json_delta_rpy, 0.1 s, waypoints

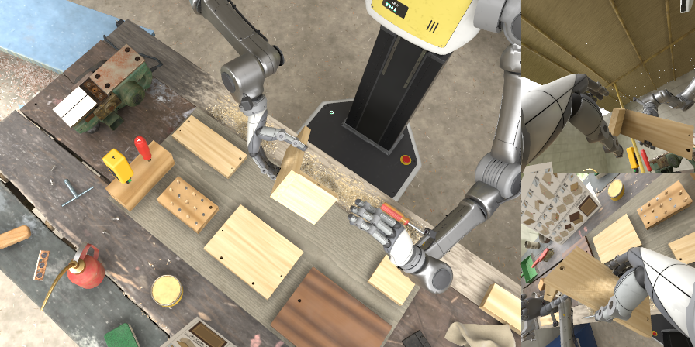R 581 -28 1068, -16 94 -31, 60 -16 -79, 79, tips 11 3 134, 25 102 135, 7 94 135, -11 104 132. L 598 171 1082, 8 -99 -10, -16 8 -98, 104, tips 9 10 133, 25 -111 135, 6 -112 135, -12 -113 132. Base. Camera 999 182 2055, -33 -23 -92, -61 79 2

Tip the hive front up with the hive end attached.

{"right": {"position": {"x": 3.1, "y": -7.0, "z": -28.2}, "rotation": {"roll": -7.9, "pitch": -8.8, "yaw": 6.0}, "grip": 0.62, "thumb": {"thumb_x": 2.9, "thumb_y": 49.6, "thumb_z": -8.9}, "index": {"index_x": -2.3, "index_y": -29.7, "index_z": -1.0}, "middle": {"middle_x": -1.0, "middle_y": -16.8, "middle_z": -3.3}, "ring": {"ring_x": -0.1, "ring_y": -6.6, "ring_z": 0.3}}, "left": {"position": {"x": -1.0, "y": -8.1, "z": -24.5}, "rotation": {"roll": 2.9, "pitch": 12.5, "yaw": 3.8}, "thumb": {"thumb_x": -0.6, "thumb_y": 0.3, "thumb_z": 0.1}, "index": {"index_x": 0.0, "index_y": -0.1, "index_z": 0.0}, "middle": {"middle_x": 0.1, "middle_y": -0.4, "middle_z": -0.1}}, "base": {"forward": 0.1, "left": 0.8, "turn_left": 0.0}}
